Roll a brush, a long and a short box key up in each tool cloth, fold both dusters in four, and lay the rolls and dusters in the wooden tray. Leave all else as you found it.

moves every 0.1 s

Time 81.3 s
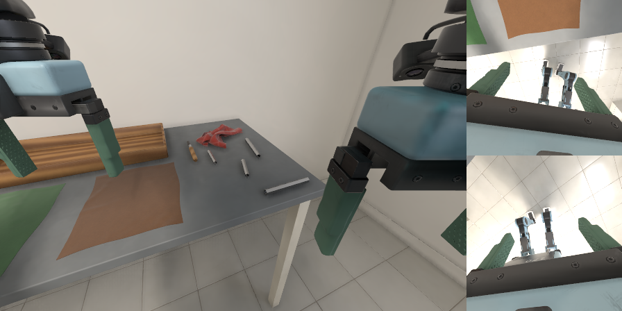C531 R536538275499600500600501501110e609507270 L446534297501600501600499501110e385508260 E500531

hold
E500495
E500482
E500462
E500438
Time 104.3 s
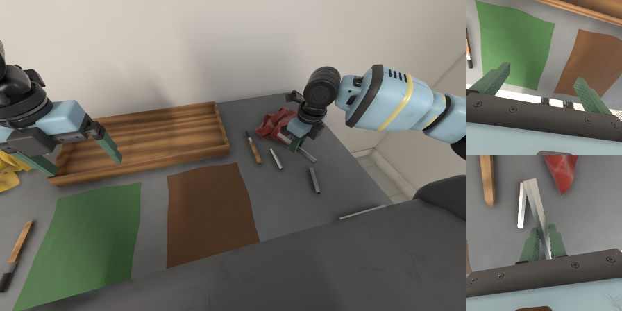C552 R550610343500600501576499565017e616554303 L426572301501600501597499526110e373517245 E486552

R466500483500484500500
R466500484500484500500
R466499484499484500500
R467499483499484500500e477500514
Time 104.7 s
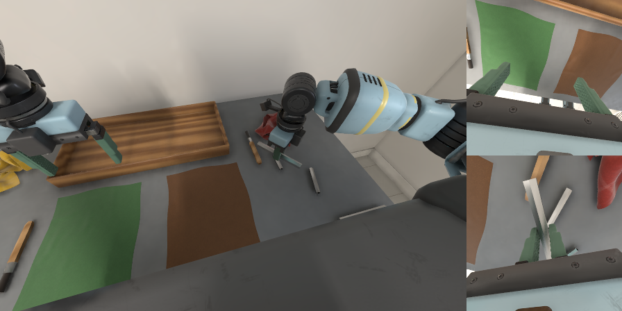C552 R535610336500600500558500582017e607556309 L426572301501600501597499526110e373517245 E486552

R466500483500484500500
R466500483500485500500
R466499484500485500500
R467499484500484501500
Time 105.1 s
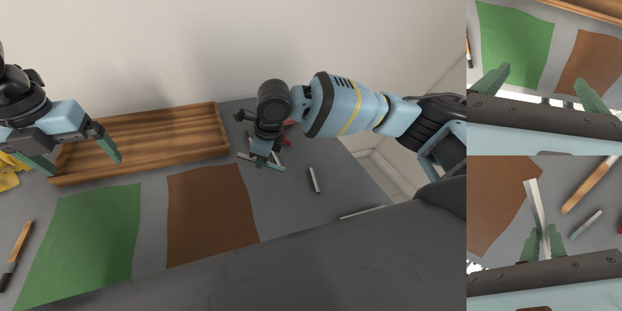C552 R520610328500600500537500593017e595556314 L426572300501600501597499526110e373517245 E486552

R466500483500484501500
R466500483500484500500
R466500484500484500500e468499509
R466499484500484500500e468498507
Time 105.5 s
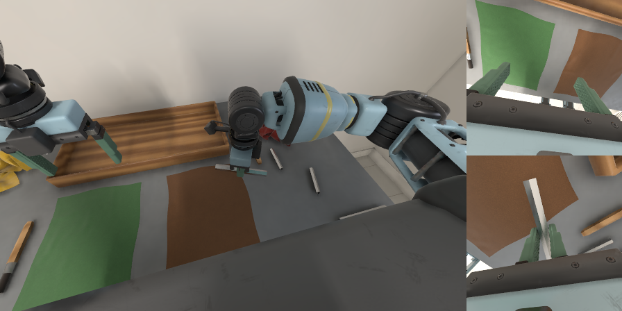C552 R505610321500600500512500599017e582557318 L426572300500600501597499526110e373517245 E486552

R467499484500484500500e467500505
R468500484500485500500e467500504
R468502484500485501500
R469504486501486501500
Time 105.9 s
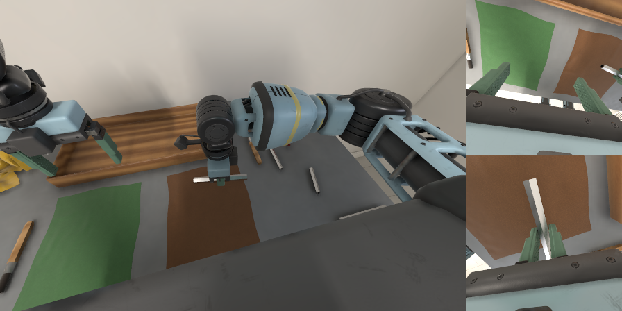C552 R490610314500600500489500599017e567557320 L426572300501600501597499526110e373517245 E486552

R472508488501488500500
R479513492500492500500
R487515495500496501500
R494509498
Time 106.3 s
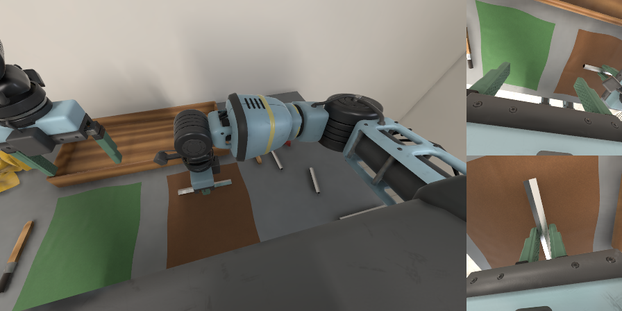C552 R481615310500600500476500597017e558560319 L426572301501600501597499526110e374517245 E486552

R499502500500500500500
hold
hold
R500503500
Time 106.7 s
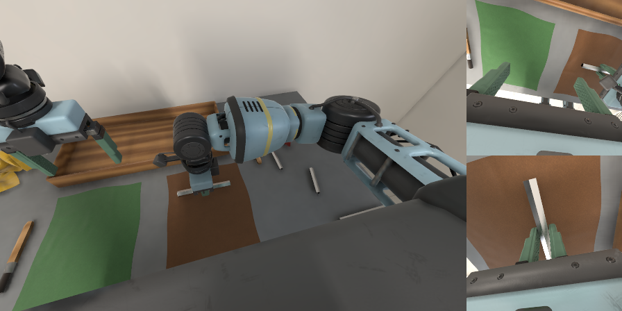C552 R480616310500600500476499597017e557561319 L426572301501600501597499526110e373517245 E486552

R500507500
R499511499
R499513499
R500511499
